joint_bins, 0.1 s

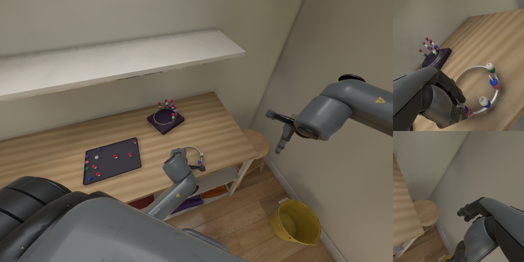R joints 70 70 -65 118 -125 81 -98, 520 -144 1074, 0 0 -100, 96 -28 0, 96, tips 17 -13 122, 29 106 123, 6 107 125, -18 107 121. L joints -24 13 -30 119 -32 -71 59, 398 205 849, 1 0 -100, -87 -49 -1, 9, tips 17 -34 124, 25 -59 125, 6 -59 124, -13 -41 60. Torso joints 751. Camera 121 28 1500, 58 23 -78, 36 -93 0

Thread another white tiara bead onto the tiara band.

128 128 128 128 128 128 128 255 128 128 128 128 128 128 128 128 128 128 128 128 128 128 128 128 128 128 128 0 128 131 129 128 127 128 128 127 129 128 128 128 128
